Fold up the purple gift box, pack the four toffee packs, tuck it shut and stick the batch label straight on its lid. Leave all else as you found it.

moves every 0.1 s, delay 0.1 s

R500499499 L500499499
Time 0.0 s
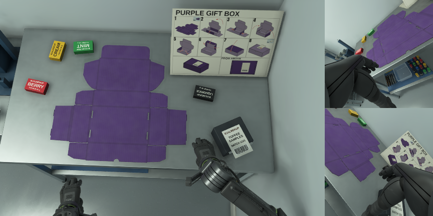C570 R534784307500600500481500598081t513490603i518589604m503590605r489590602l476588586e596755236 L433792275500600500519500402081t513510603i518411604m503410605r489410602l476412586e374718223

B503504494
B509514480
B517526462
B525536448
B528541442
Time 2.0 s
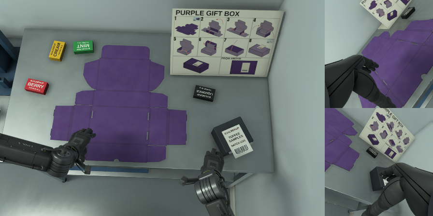C570 R541784298500600500529500596081t513490603i518589604m503590605r489590602l476588586e562755207 L437791317500600500471500404081t513510603i518411604m503410605r489410602l476412586e360718300

hold
hold
hold
hold
hold
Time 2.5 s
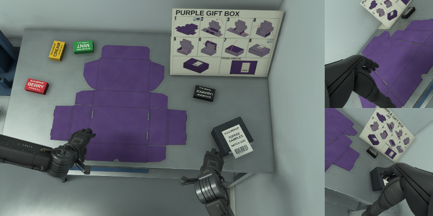C570 R540784299500600500529500596081t513490603i518589604m503590605r489590602l476588586e562755208 L436792317500600500471500404081t513510603i518411604m503410605r489410602l476412586e360718299

R493495519499498500500t500504501i500496501m500496500r500496500l500497502e497498525 L489492515499498500500t500497501i500504501m500504500r500504500l500503502
R485490541498495500500t500509501i500491501m500491500r500491500l500493504e495492548 L477485532498495500500t500491501i500509501m500510500r500510500l500507504
R479486560497493500500t500511501i500488501m500488500r500488500l500491504e492485565 L466479547497493500500t500488501i500512501m500512500r500512500l500509504
R476484567497492500500t500506500i500495500m500490500r500495500l500496502e489477570 L462477552497492500500t500494500i500505500m500506500r500505500l500505502
R476483569498492500500t500504500i500496500m500495500r500495500l500497501e485470570 L461476553497492500500t500496500i500504500m500505500r500505500l500503501
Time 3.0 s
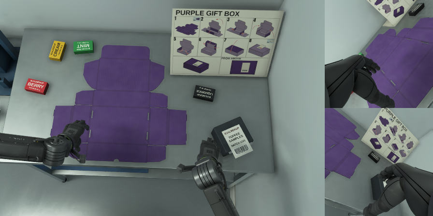C570 R535781313499600496523504597065t513500605i518578606m503578605r490579602l476580590e560752224 L428787329499600497477497403066t513500605i518422606m503421605r490421602l477421590e353714295

R477482568498492500500t500504500m500499500l500498501e481465568 L462475553498492500500t500497500m500502500l500502501
R478481568498492500500t500513500i500493500m500498500e475462567 L462474552498492501500t500488501i500506501m500504500
R479481568498492500500t500502500i500501500m500499500e467466565 L462474553498492501500t500498500i500501500m500501500
R478481569498492500500t500498500i500501500e456472564 L462474553497492501500t500491500i500505500m500503500
R477482569499493500500i500502500e447474562 L462475553497492500500t500504499i500498499m500499500
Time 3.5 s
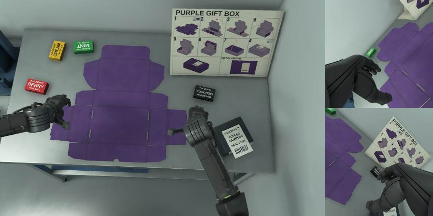C570 R527775340499600492512508599057t513506605i518576606m503576605r490577602l476578591e550739250 L414778349499600493488493401055t513493605i518426606m503425605r490424602l477423591e348710291

R477483568499493500500 L463475552498492500500m500499500
R478484564499493500500t500499500 L464476549498493500500m500499500
R483487546 L473481536499495501500i500499500
R489492525500497500500
L494494507
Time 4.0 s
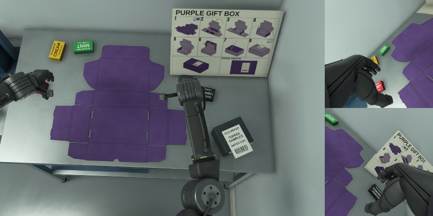C570 R519770363499599489504511599060t513503605i518576606m503576605r490577602l476578591e527729269 L401770367500599489496489401060t513497604i518424605m503424605r490424602l477423591e350708292

hold
hold
hold
R500500499
hold
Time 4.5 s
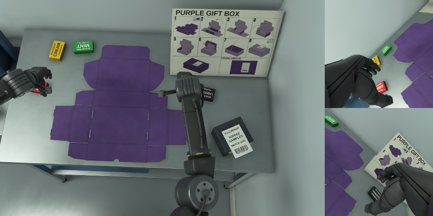C570 R519769364499599489504511599060t513503605i518576606m503576605r490577602l476578591e525729270 L401769367499599489496489401060t513497604i518424605m503424605r490424602l477423591e350708293

hold
hold
R501499497
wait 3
R501502498 L500501498
R501507497e497507501 L500506498e502507501
R500514497e497514501 L501513498e502514501
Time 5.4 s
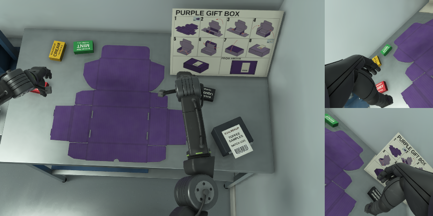C570 R519770364499599489504511599060t513503605i518576606m503576605r490577602l476578591e525729270 L401770367499599490496490401060t513497604i518424605m503424605r490424602l477423591e350708293

R500521497e497521501 L501521498e503521502
R500527498e496526501 L501527499e503526502
R501531498e496529501 L501531499e503529502
R501532498e496530501 L501532499e503530502
R500530498e497529501 L501530498e502530502
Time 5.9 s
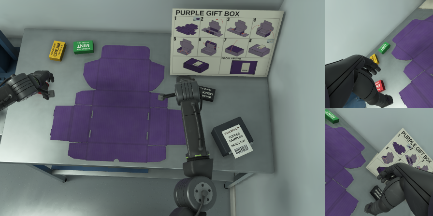C570 R519779364499599489504511599060t513503605i518576606m503576605r490577602l476578591e525739270 L401779367499599489496489401060t513497604i518424605m503424605r490424602l477423591e350718293

R500529497e497529501 L500528498e502531501
R500528497e497529501 L500528498e502530501
R501528497e497529501 L500528498e502530502
R501528498e496528502 L501527498e502529502
R501528498e496528502 L501528499e502529502
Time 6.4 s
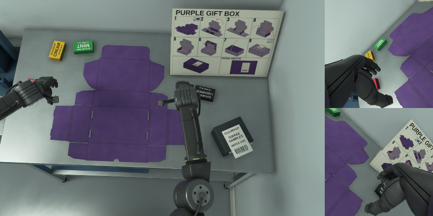C570 R519791364499599489504511599060t513503605i518576606m503576605r490577602l476578591e525751270 L401791367499599490496490401060t513497604i518424605m503424605r490424602l477423591e350729293

R500527498e497527502 L501526499e502528502
R500528498e497528501 L501528499e502530502
R500528498e497529501 L501528498e502530501
R500529498e497530501 L500529498e502531501
R500529498e497531501 L500530498e502531501
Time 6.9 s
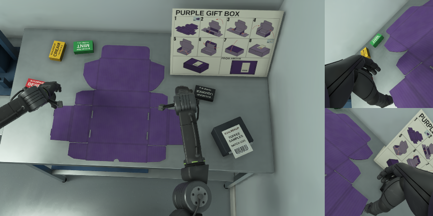C570 R519802364499599489504511599060t513503605i518576606m503576605r490577602l476578591e525762270 L401802367499599490496490401060t513497604i518424605m503424605r490424602l477423591e350741293

R500530498e497531501 L500530499e502532502
R500530498e497531501 L501530499e502532502
R501527498e498529501 L501527499e502531501
R501522498e498525501 L501521499e502527501
R501515497e498518501 L501514498e502519501
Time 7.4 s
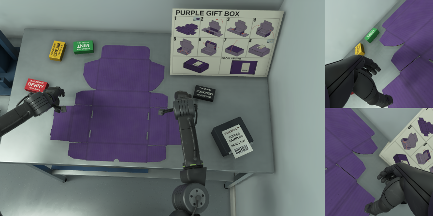C570 R519813364499599489504511599060t513503605i518576606m503576605r490577602l476578591e525772270 L401813367499599489496489401060t513497604i518424605m503424605r490424602l477423591e350750293

hold
L500503498
R500501498
hold
hold
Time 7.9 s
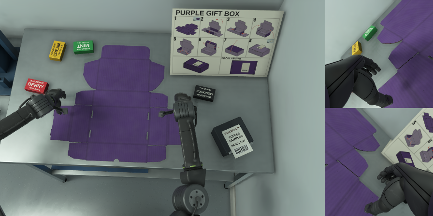C570 R519817363499599489504511599060t513503605i518576606m503576605r490577602l476578591e525776270 L401817367499599490496490401060t513497604i518424605m503424605r490424602l477423591e350755292

hold
hold
R500506496 L500505498
R499512495 L500512498
R499518494 L500517498
R499519494 L500518498
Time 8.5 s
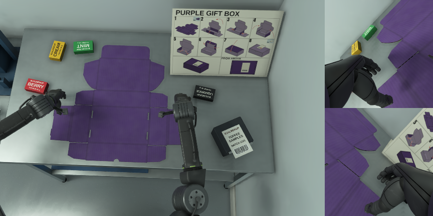C570 R518819363500599490504510599060t513503605i518576606m503576605r490577602l476578591e526778270 L400819367499599490496489401060t513497604i518424605m503424605r490424602l477423591e350756293

R499514495 L500514498
hold
R500503497 L500503498500500499500
hold
hold
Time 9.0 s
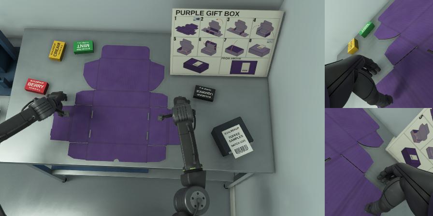C570 R518823362499599489504511599060t513503605i518576606m503576605r490577602l476578591e526780269 L400823367500599489496489401060t513497604i518424605m503424605r490424602l477423591e350758293

hold
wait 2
R500499497
R501498496
hold
hold
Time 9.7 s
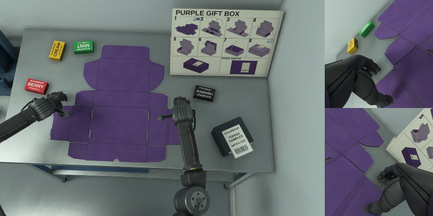C570 R518823362499599489504511599060t513503605i518576606m503576605r490577602l476578591e527781268 L400824367500599489496489401060t513497604i518424605m503424605r490424602l477423591e350758293

hold
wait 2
R500501498 L501500499
R500503499 L501502499
R500504499 L501504498
R500505499 L500505498
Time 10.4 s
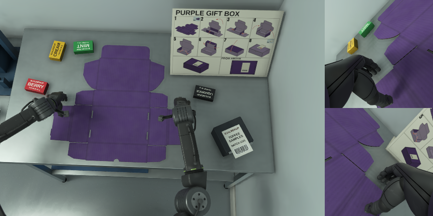C570 R518824362499599489504511599060t513503605i518576606m503576605r490577602l476578591e527781269 L400824367500599489496489401060t513497604i518424605m503424605r490424602l477423591e350758293

R500505498 L500505498
R500505498 L500504498
R500499498 L501499499
L500499499
hold
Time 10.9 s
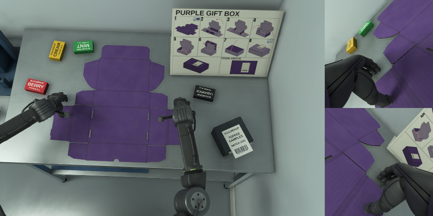C570 R518825362499599490504510599061t513503605i518576606m503576605r490577602l476578591e527781268 L400825367500599490496490401060t513497604i518424605m503424605r490424602l477423591e350759293

hold
hold
hold
R500500492 L500501493
R499502484501499499500 L500502486
R499502475 L500502476
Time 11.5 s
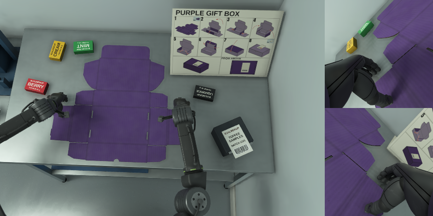C570 R518825360500599490504510599060t513503605i518576606m503576605r490577602l476578591e529782267 L400825366500599490496490401061t513497604i518424605m504423605r490424602l477423591e349759292

R499502468 L499502468
R499502464 L499502463m500502501
R499502462 L499502461
R499502461 L499502460m500503501
R499502461i500498500 L499502459
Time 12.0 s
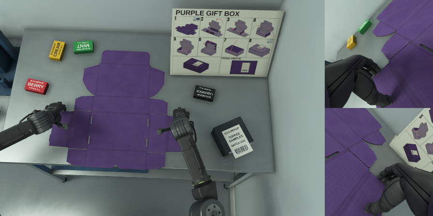C570 R518825348501600492503508600061t513503605i518577605m503576605r490577602l476578591e542787257 L400825353500600491496491400061t513497604i518424605m503423605r490424602l477423591e342759287

R499501461e526500475 L499502459i500501500e485501484
R499501461e526494476 L499502459
R499502464e523493478 L499502462m500504500
R499502467i500498500e521491479 L499502465498499500500
R499502472e516491484 L499502470
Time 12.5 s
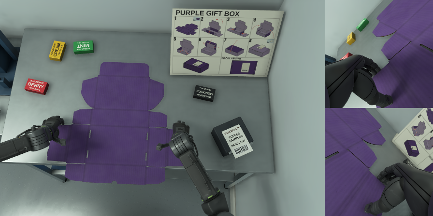C570 R517825334501600492503508600061t513503605i518576605m503577605r490577602l476578591e552786248 L399825339500600491496491400060t513497604i518424605m503425605r490424602l477423591e335760280

R500502477498500501500m500498501e513491487 L499502476
R500502484 L500502483
L500502490
R500502495m500497500 Lm499501501
Rm500496500
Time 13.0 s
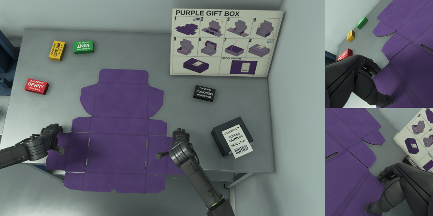C570 R517825328500600491503509600061t513503605i518575605m503578605r490577602l476578591e555784244 L399825333500600491497491400060t513497604i518424605m503425605r490424602l477423591e333761278

Ri500501500
Lm500501501
R499499499m500497501 L500499499499501500500
R496483500500499500500e500489504 L500484505500502500500
R491466499502497501500e503478503 L499468512501505499500
R477464489506492502500m500500499e506480498 L497464517503510497500m500499500
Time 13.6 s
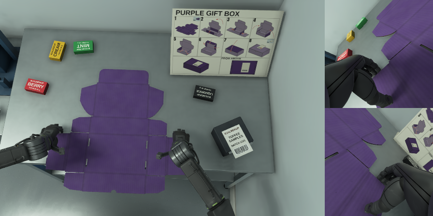C570 R517825328500600490503509600060t513503605i518576605m503574606r490577602l476578591e555783244 L399824333500600490496490401059t513497604i518424605m503425606r490424602l477423591e333761277

R464473477509487503500m500502500e509490490 L495472519505516496500
R453486467512483503500m500502500e509501486 L494484519506520495500m500499499
R448494463513482504500 L493492520507522494500
R446497461513481504500 L493497520508522494500
R445499460513481505500 L492500519508522494500
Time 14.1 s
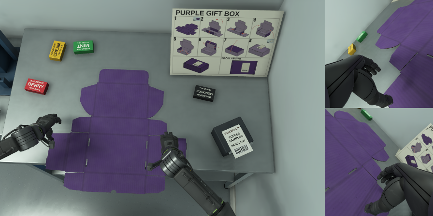C570 R501815320498600504485495599060t513503605i518576605m503575606r490577602l476578591e559780240 L398815341504600496473497404060t513497604i518425605m503425605r490424602l477423591e330761273

R445498460514480505500 L492501519509522494500
R445499460514480505500 L492501519508522494500
R445498460514480505500 L492500519508522494500
R447500461513481504500 L492500519508522494500
R453510465512483504500 L492501519509521494500
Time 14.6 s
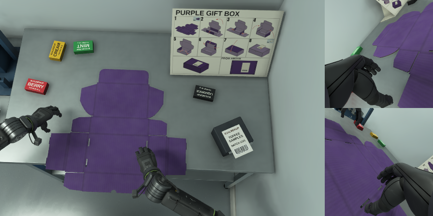C570 R480814305489597521461476589060t513503605i518576605m503575606r490577602l476578591e559787237 L395815349512599503446509417060t513497604i518425605m503425605r490424602l477423591e329763272

R461519471510486503500 L492501520509521494500
R474519480506490503500 L491501520509521494500
L492501520508522494500
L493500520508522494500
L493500520508522493500
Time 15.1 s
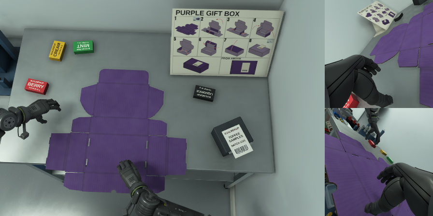C570 R468819297482594529449466579060t513503605i518576605m503575606r490577602l476578591e557794236 L392816357521597508425521437060t513497604i518425605m503425605r490424602l477423591e332765276

L493500519509522493500
L493500519509522493500
L493500519509523494500
L494500518508521494500
L496500513506516496500
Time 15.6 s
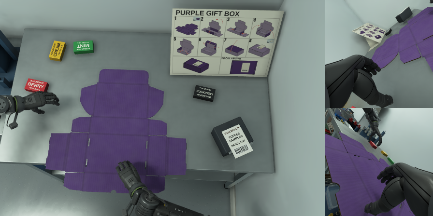C570 R467820296481594529448466579060t513503605i518576605m503575606r490577602l476578591e557794236 L389816365532594510413534465060t513497604i518425605m503425605r490424602l477423591e340770285

hold
hold
hold
hold
hold
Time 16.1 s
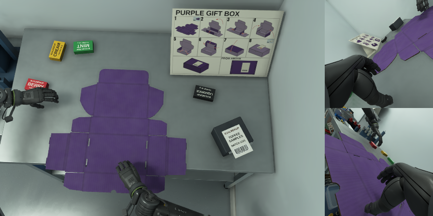C570 R467820296481594529448466579060t513503605i518576605m503575606r490577602l476578591e557794236 L388817368536593510410537476060t513497604i518425605m503425605r490424602l477423591e344772288

hold
hold
R501500500
L501498498
hold
hold
L501499499
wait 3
Lt504498501i500497500m500499500
Lt526483500i501487497m500490501r500497500l500499500
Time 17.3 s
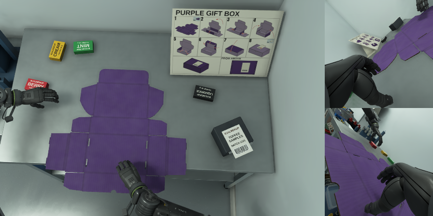C570 R467820297481594529448466579060t513503605i518576605m503575606r490577602l476578591e557794236 L388817368536593510410537476060t513497604i518425605m503425605r490424602l477423591e344772288

Lt544462489i502475492m500474498r499484498l498494498
Lt542443473i504465483m500462492r498474494l495487493
Lt516436461i503473484m501462484r496462482l492479485
Lt491448466i502484488m501473483r497471483l492480483
Lt484470480i501493494r498483487
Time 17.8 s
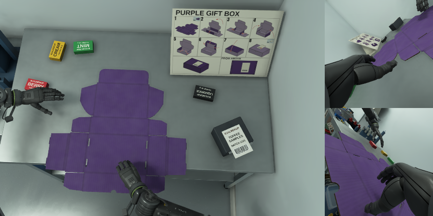C570 R467820297481594529448466579060t513503605i518576605m503575606r490577602l476578591e557794236 L388817368536593510410537476036t562433575i521387589m503381595r487390592l471408583e344772288

Lt489489494i501494493m500494494r499493494
Lt494497500m500497497
R501502499 L502505498e502508502
R501506499 L504517498r500500499e504516502
R501510499 L505529498t501500500i500500501r500499498e506523501
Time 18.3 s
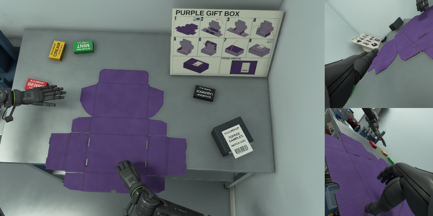C570 R467820297481594529448466579060t513503605i518576605m503575606r490577602l476578591e557795236 L388817368536593510410537476025t547413563i522380581m504371586r485378582l467399575e344773288

R501512499 L505536498e508527502
R501513499 L506539498t499500500i500499500r500499499e510529502
R501513498 L506539498r500498498e512530502
R501512498 L510535499t497499500r500499498e513527501
R501508498501500500500 L516527499t495498500r500498498e513523504
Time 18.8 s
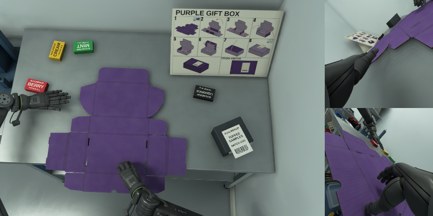C570 R468825297482594528448466579059t513504605i518576605m503575606r490577602l476578591e557797234 L390831368536593509410537476026t547413563i522379581m504371585r485378582l467399574e347784289

L523518500t498499500i500501500r500499499e512515504
L527509501t501500500r500501500
L529504501t503501500r500501501
L531500501
Rt501498499 L531499502
